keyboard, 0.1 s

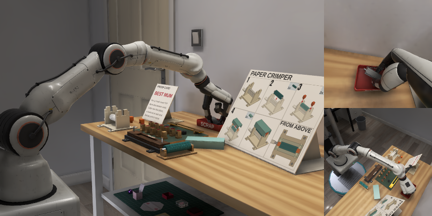R 234 334 1586, -3 98 21, 99 0 17, 11, tips 22 44 177, 22 87 178, 9 64 89, -15 61 79, -31 60 72. Camera 365, 0 17 99, 100 1 0

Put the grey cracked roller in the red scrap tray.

> x11 thumb 0 -6 1 index -1 6 2
